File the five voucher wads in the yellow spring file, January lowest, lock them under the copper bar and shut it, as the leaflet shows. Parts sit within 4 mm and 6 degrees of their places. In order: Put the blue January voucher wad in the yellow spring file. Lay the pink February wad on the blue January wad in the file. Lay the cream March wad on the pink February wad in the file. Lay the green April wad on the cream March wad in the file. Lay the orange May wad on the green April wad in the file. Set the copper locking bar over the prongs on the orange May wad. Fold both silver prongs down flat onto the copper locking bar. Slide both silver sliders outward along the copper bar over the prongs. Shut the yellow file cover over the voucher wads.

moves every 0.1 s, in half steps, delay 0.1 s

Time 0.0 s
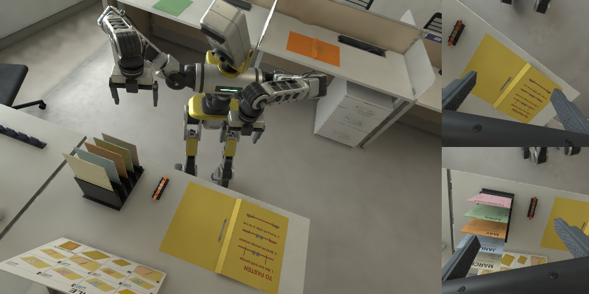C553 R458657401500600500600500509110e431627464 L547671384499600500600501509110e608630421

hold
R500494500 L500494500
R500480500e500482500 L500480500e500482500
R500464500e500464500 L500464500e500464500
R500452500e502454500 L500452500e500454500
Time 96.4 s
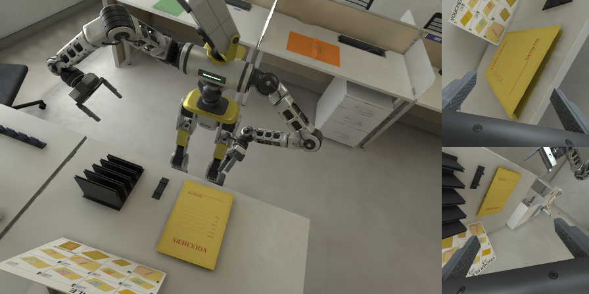C553 R429684416579546458562442553110e442613440 L547742393449535421489588546110e633690410

hold
hold
hold
hold
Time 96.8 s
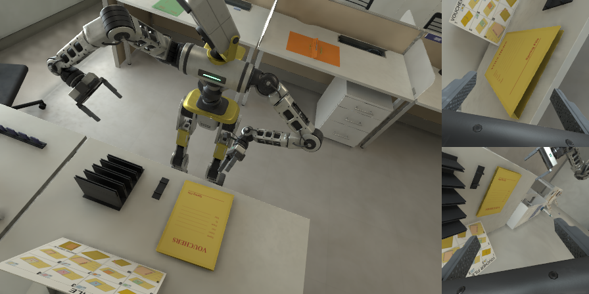C553 R429683416579546458562442553110e442613440 L547742393449534421489588546110e633690410

hold
hold
hold
hold
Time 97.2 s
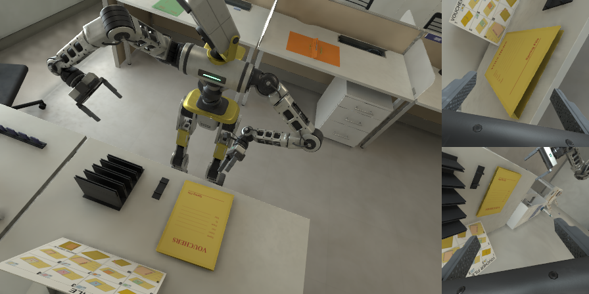C553 R429683416579546458562442553110e442613440 L547742392449534421489588546110e633690410

done
